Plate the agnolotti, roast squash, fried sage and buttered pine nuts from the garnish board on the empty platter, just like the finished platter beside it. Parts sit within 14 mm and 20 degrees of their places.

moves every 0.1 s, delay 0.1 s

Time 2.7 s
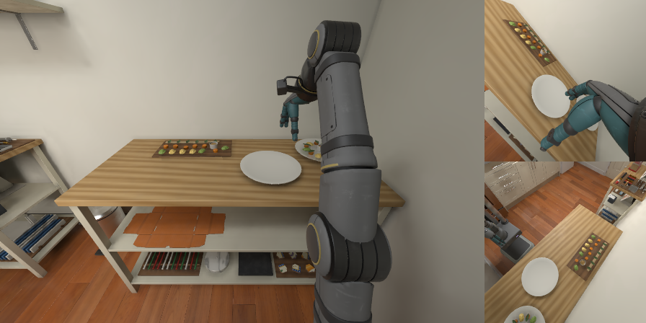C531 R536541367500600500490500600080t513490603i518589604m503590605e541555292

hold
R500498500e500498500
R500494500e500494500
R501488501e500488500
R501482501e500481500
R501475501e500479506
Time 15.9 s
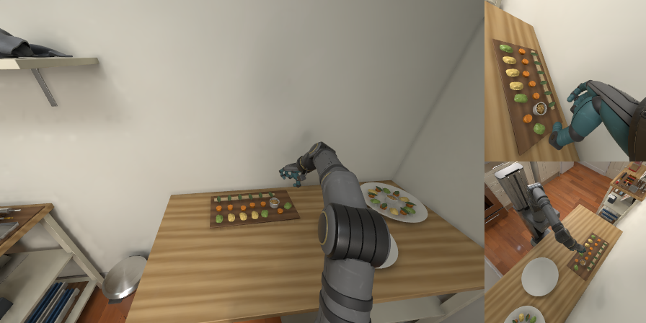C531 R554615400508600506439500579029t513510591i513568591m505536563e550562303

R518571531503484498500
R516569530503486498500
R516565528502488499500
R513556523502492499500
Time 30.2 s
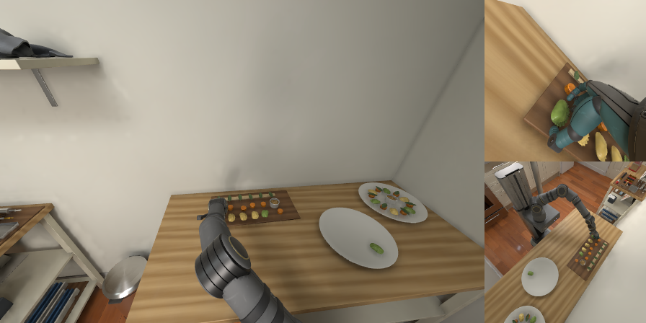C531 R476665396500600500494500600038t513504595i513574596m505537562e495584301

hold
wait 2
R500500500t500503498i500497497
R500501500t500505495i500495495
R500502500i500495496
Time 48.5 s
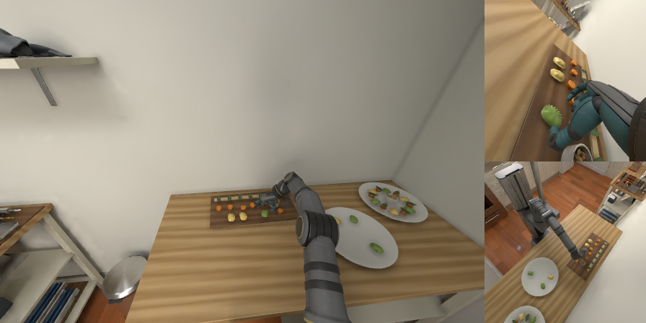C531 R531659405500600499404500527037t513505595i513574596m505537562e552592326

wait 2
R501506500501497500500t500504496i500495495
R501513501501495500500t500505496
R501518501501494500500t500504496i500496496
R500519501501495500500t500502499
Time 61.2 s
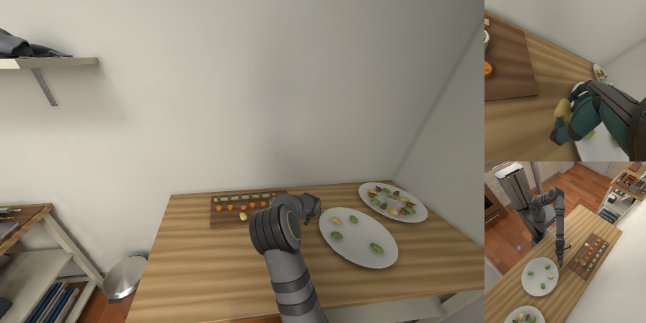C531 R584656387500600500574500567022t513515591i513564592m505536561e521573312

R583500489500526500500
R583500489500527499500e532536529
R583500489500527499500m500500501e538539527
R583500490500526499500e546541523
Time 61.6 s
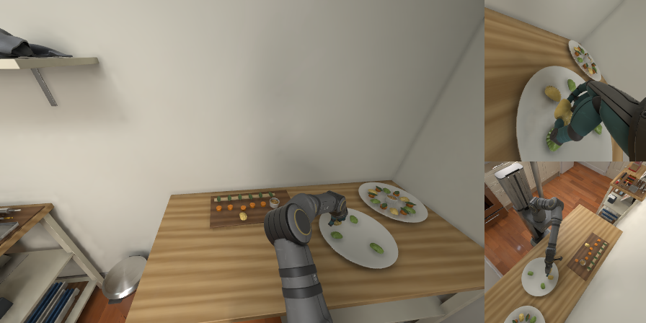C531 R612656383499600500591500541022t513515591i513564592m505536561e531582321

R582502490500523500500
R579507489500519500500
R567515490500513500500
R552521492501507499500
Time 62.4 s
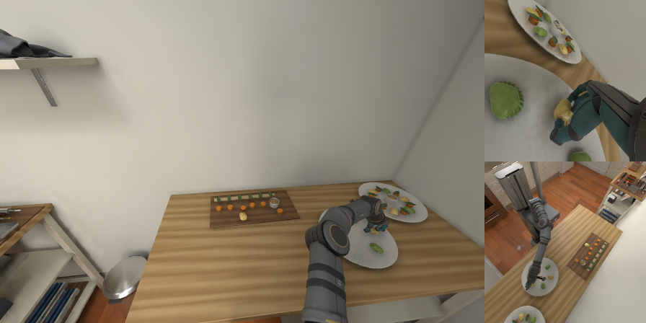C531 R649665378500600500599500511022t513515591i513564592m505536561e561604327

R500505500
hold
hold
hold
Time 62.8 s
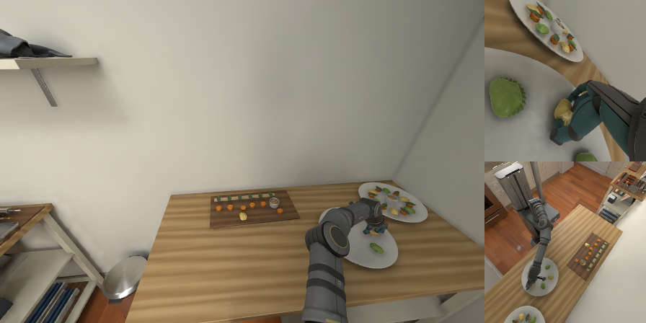C531 R650667378500600501599500511022t513515591i513564592m505536561e562605327

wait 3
R499499500
hold
hold
R499500500
hold
hold
R500499500
Rt500498501i500501501
R500498500t500493503i499506503
R500498500t500490504i500509504m500500501
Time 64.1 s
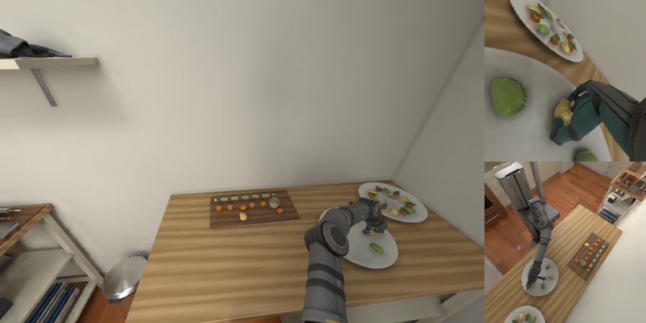C531 R649667378500600501599500511022t513515591i513564592m505536561e561605327

R500496500i500508503
R500494500i500505502
R498485501i500503501
R492477502i500501500
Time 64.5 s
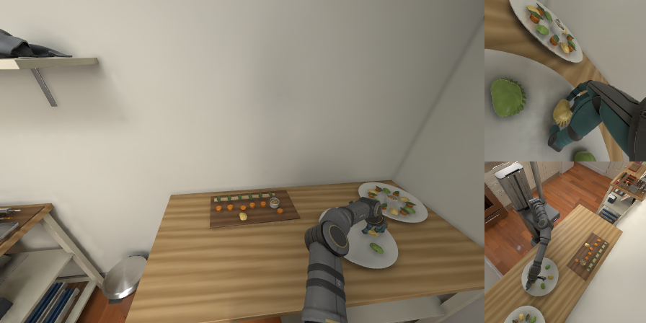C531 R649666378500600501599500511036t513506595i513573596m505536562e561605327

R472474505
R449478508e452479506
R430485511500499500500e437479504
R422492512499498500500e433485500
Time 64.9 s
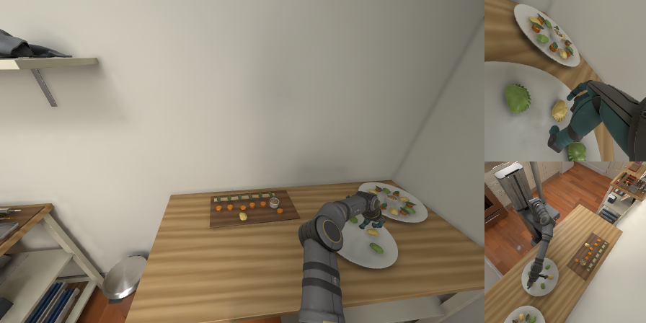C531 R642659380500600501599500512037t513505595i513574596m505536562e553599328

R418497512e434488495
R418499512499498500500e437493491
R417500512e440497488
R417500512500498501500e444500485
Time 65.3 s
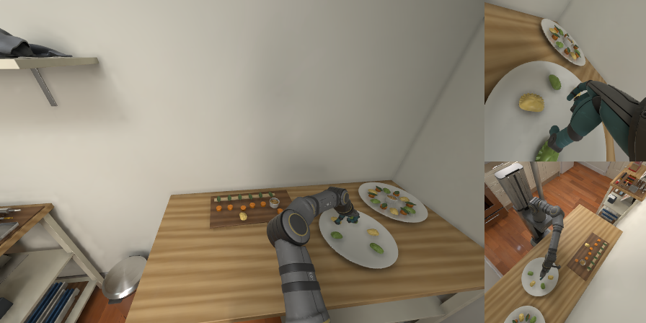C531 R615656384501600501599499514037t513505595i513574596m505536562e531594327

R418500513
R418500513499498501500
R418500513499498500500
R418500512499498500500
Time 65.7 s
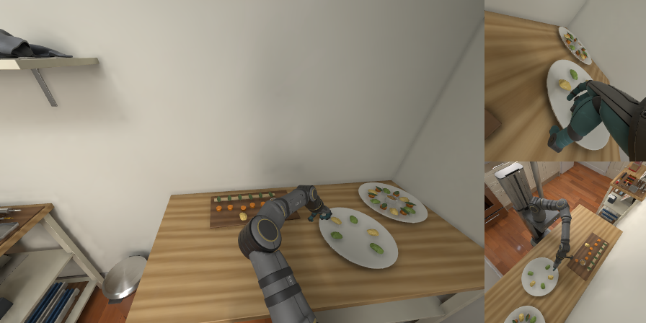C531 R587657388500600501599500516037t513505595i513574596m505536562e513595321

R418499512500498500500
R419500512e472511483
R418500513500498501500e476513485
R418500513
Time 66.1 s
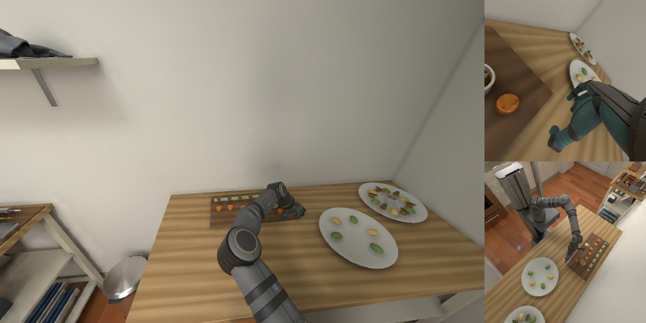C531 R559657392501600501598499518037t513505595i513574596m505536562e501597314

R418500513499498501500
R419500513499498500500
R421502512
R425504511500498501500
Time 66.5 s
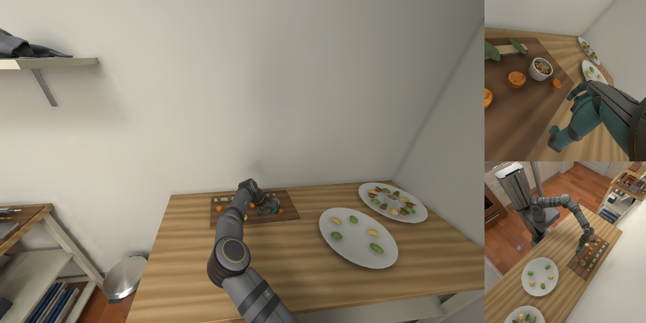C531 R532657396500600500598500520037t513505595i513574596m505536562e496602311

R437507509500499501500
R452509507
R470509505
R484508503
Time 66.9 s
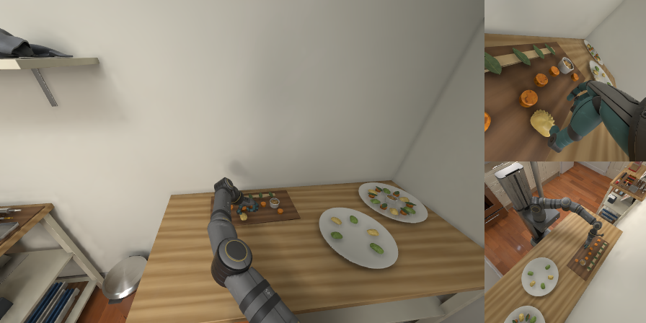C531 R509659399501600500598499521037t513505595i513574596m505536562e499607314

R494506501
hold
hold
hold
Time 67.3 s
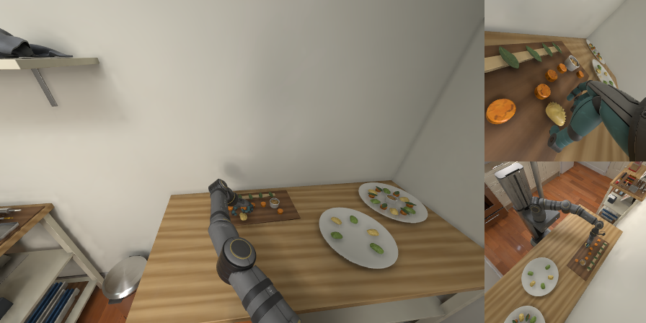C531 R504661400500600500598500521037t513505595i513574596m505536562e501610316

hold
hold
R501499501
R502499501
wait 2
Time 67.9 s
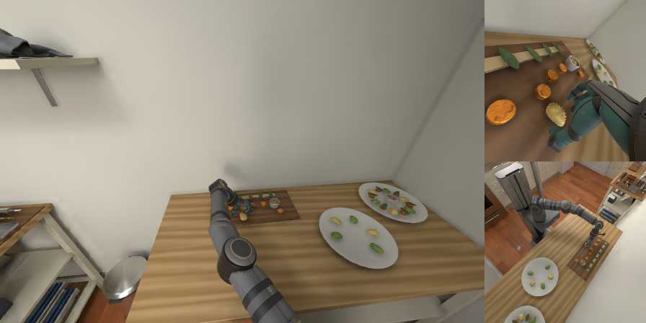C531 R505661400500600500598500521037t513505595i513574596m505536562e501610317

hold
R502504499500499500500t500502498i500497497
R503509498501498500500t500505496i500494496
R503514498i500495496
R502514498t500502499i500498499m500500499
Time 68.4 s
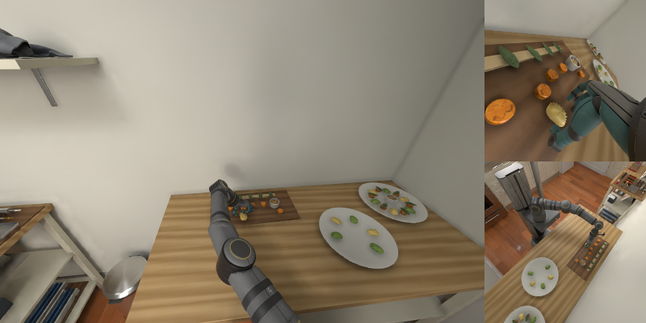C531 R505662400500600500598500522034t513507593i513571593m505536562e500610316

R502512499500499500500t500501500i500499499m500500498
R501508500i500499499m500501500
R501505500t500501500i500497499m500500499
Rt500501499i499500500m500500501
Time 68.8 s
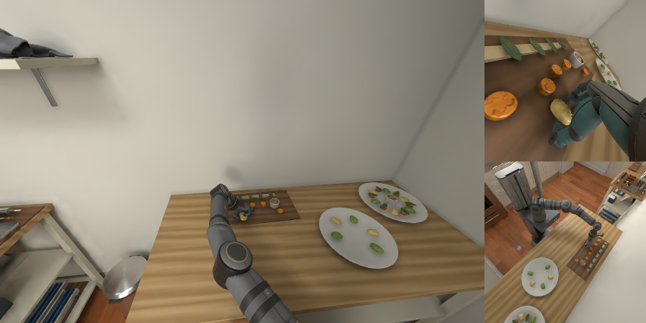C531 R505667400500600500597500523030t513510592i513568591m505537561e498611315

Rt500501500i500498500
Rt500500499i500501500
R501499500
hold
Rt501507499i501494500
R501499501t501510500i501492501
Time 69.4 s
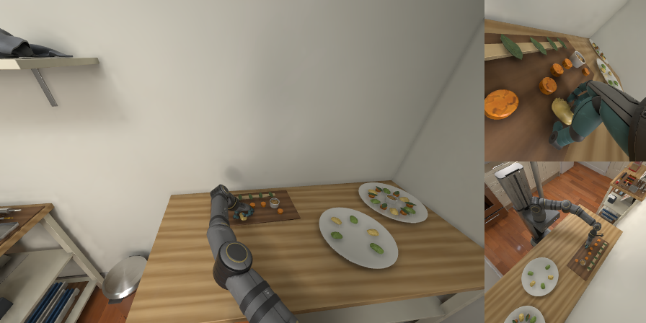C531 R505667400500600500597500524029t513511591i513568591m505537562e498611315

Rt500502500i500498500m500500499
Ri500499500m500500501
Rt500499500i500496500
Rt500502500m500500501
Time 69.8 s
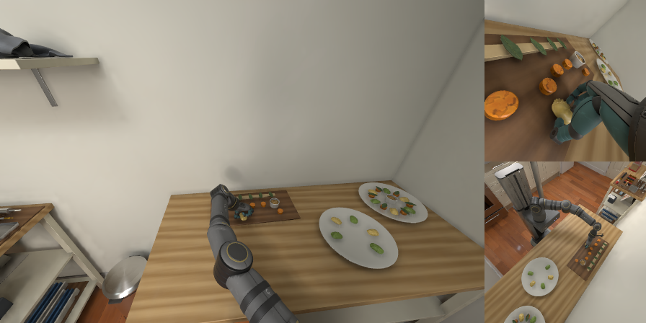C531 R506667400500600500597500523022t513515591i514563591m505537562e499612315

Rt501504500
Rt501505500
Ri500499500
hold
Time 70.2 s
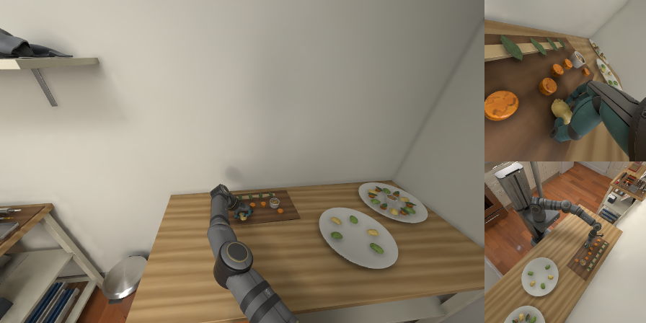C531 R506667400500600500597500524017t514518591i514558592m505537563e499612315

R501499500t500500499i501497499m500500499
R501497500m500500498
R501490500t500500499m500500497
R503479499i500498500e497493496
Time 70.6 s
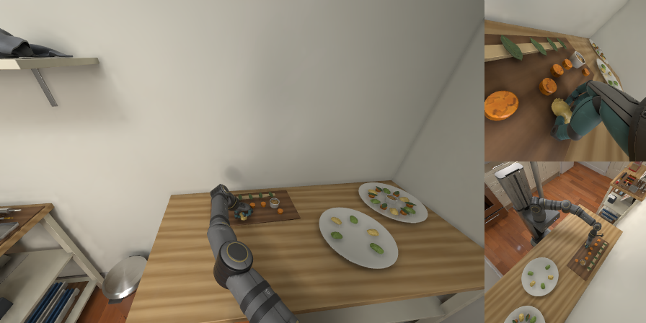C531 R506667400500600500597500524015t514519590i515557591m505537562e499611315

R514473496500496500500i500498500m500500498
R531473489500490500500t500501500
R547479483500481500500i500498499m500500499
R558487478500471500500t500502500
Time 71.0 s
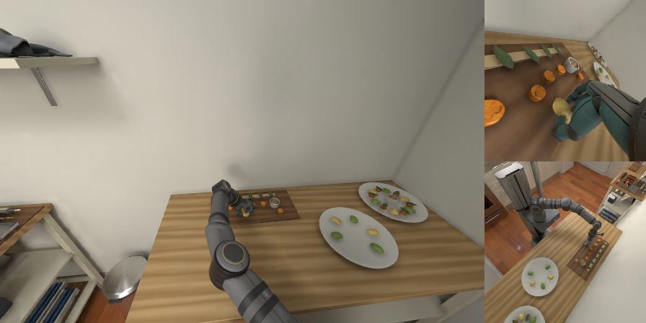C531 R509659399500600500596500528014t514520590i515555591m505537559e495606311

R563494475500463500500t500501500
R566499474500457500500i500499500
R567502473499455499500
R567504473499454499500m500500501
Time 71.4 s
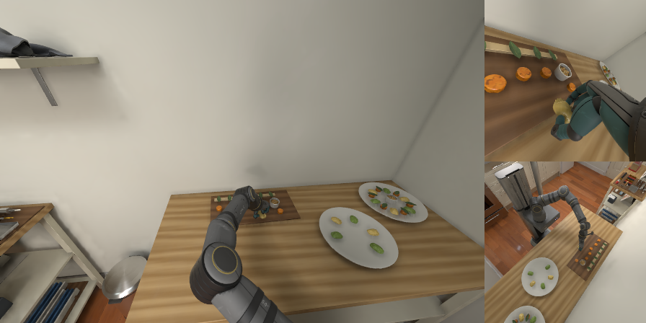C531 R529656392498600500579501562012t514521590i515555591m505537559e492589300

R561502475500457499500e597424501
R550498480501463499500e599442498
R541495485502470499500m500500501e589462493
R535495488502474499500e578477491
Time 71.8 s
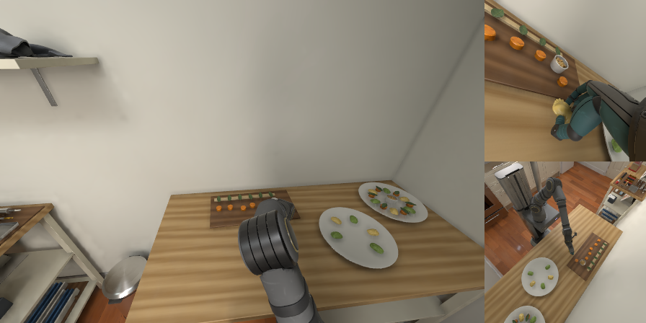C531 R549658383498600498540502592012t514521590i515555591m505537560e520564300

R536496488501473499500m500500501e571487489
R540496487500471499500e560494490
R545497486501468499500e549500493
R551498483501463500500e542506499
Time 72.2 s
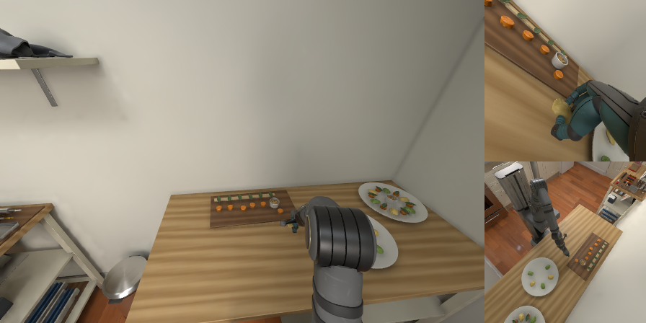C531 R561657379500600499509501600012t514521590i515555591m505536560e544558297

R557499480501459500500
R562500477500455500500m500500501
R564500476500454500500
R565500475500453500500
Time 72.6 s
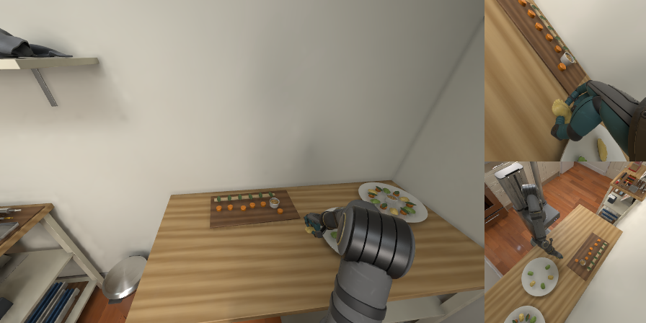C531 R579656373500600500465500594012t514521590i515555591m505536561e558561298

R565501475500453500500
R564503474499456500500
R563505475499461500500
R557511477499470500500
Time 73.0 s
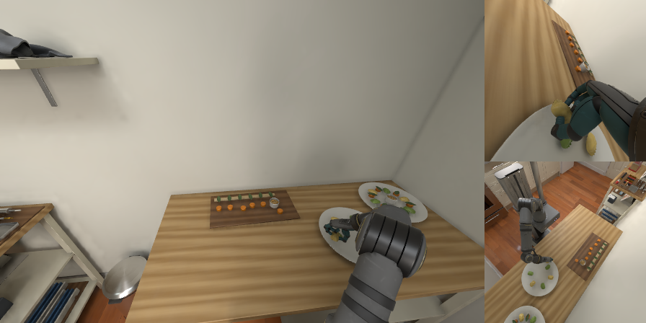C531 R601657365501600501421500562012t514521590i515555591m505536561e573573304

R548518481500481500500
R532522487500490500500
R517522494
R506517498
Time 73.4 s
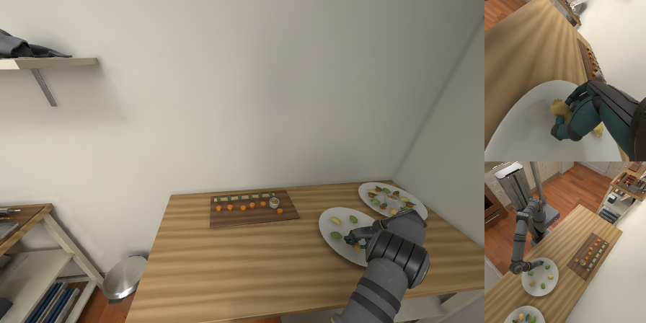C531 R618662358500600500407500538012t514521590i515555591m505536561e585589306

R501512500
hold
hold
hold
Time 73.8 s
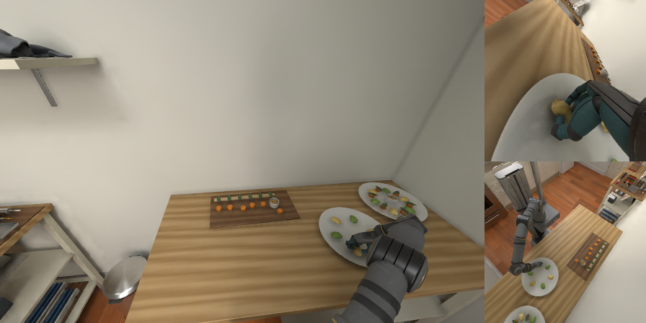C531 R620667358500600500407500537012t514521590i514555591m505536561e587593306

R500500501
hold
hold
Rt500499500
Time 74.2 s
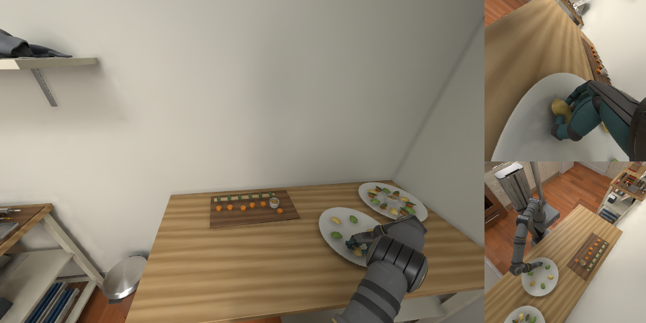C531 R620667358500600500407500537012t514521590i514555591m505536561e587593307

R499498500t499497500i499503500
Rt499493500i499509500m500500501
R500496500t498492500i498512500
R500487500t499493500i499510500
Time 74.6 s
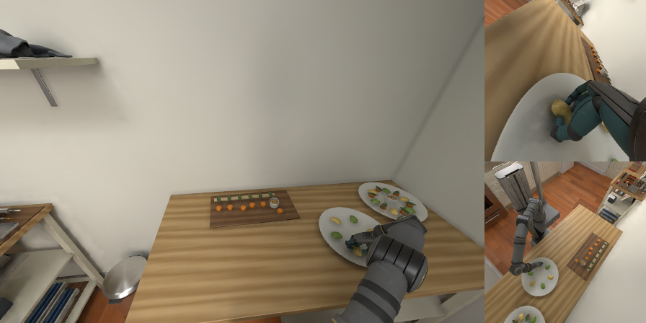C531 R620667358500600500407500537017t514517590i514558592m505536561e587592306

R500475500i499505500
R499468500
R499468500
R500478500
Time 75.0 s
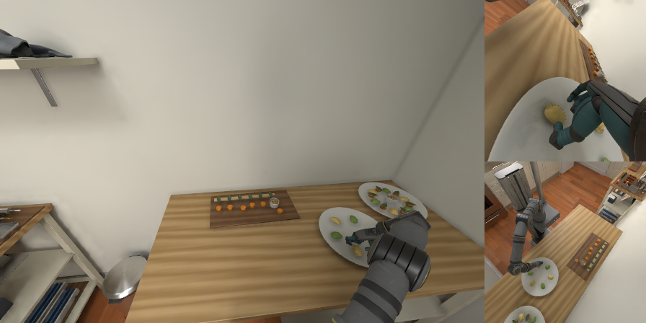C531 R620660358500600500407500537028t513511591i513568592m505536562e586589306

R500488501
hold
hold
hold
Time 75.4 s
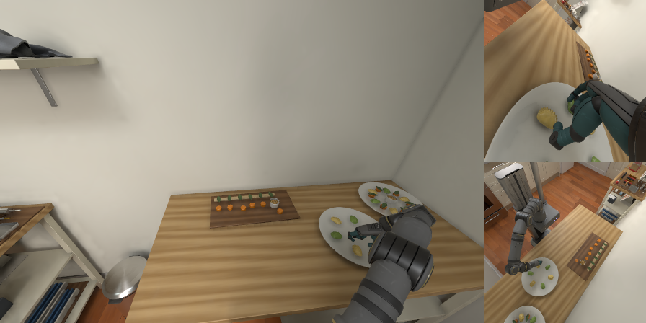C531 R620655358500600500407500537029t513511591i513568592m505536562e585587305

hold
hold
R499500500
hold
hold
R499500500
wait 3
Rt501499503i500503504m500500504
Rt503494510i501509511m499502518
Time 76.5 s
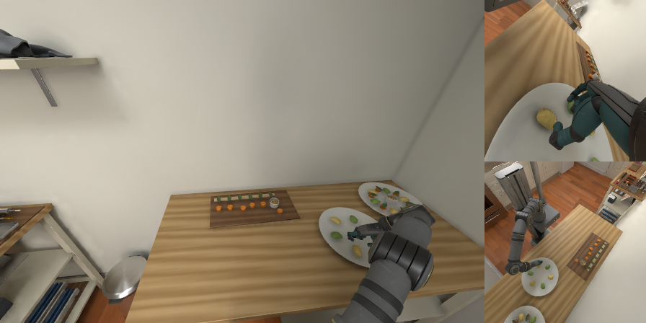C531 R619655358500600500407500537029t513511591i513568592m505536562e585587305

Rt500487512i502517512m498519535
Rt499482510i503515509m498546538
Rt499486504i505511502m499546525
Rt500491501m500532510
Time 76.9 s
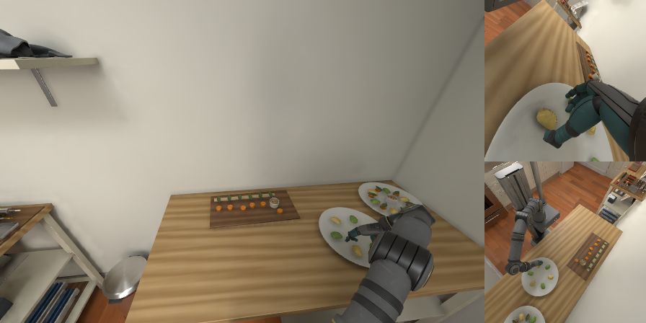C531 R619655358500600500407500537066t513496604i515586604m503563603e585587305

Rt500496499i502502500m500518500
hold
hold
R490496505t499504501i500494501m500498499
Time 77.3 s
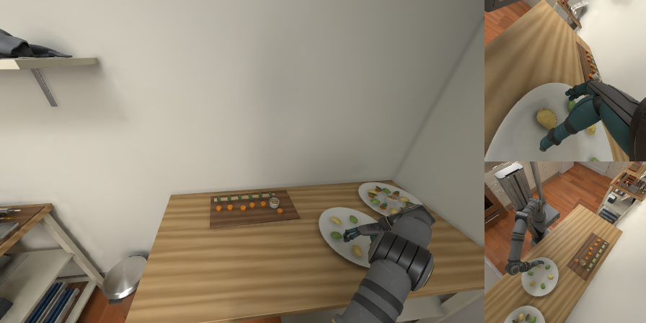C531 R619655358500600500407500537080t513489603i518589604m503589605e585587305

R479494510t499510501i500488501m500491500
R459493520500501500500t500513501i500488500m500488500
R444496528500502500500t500512501i500489500m500487501
R431498534500504500500i500495500m500495500
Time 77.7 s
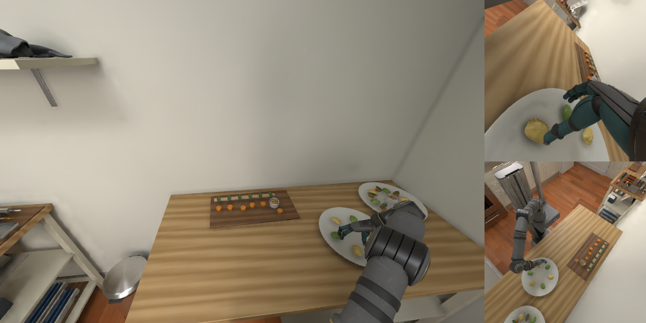C531 R611653362500600500407500537067t512499604i518577605m503579605e582583306

R425499536500505500500i500496500m500495500e463475508
R423499537500506500500m500496500e462479508
R422499537500507500500t500501498
R423499537500508500500t500496500i500497500
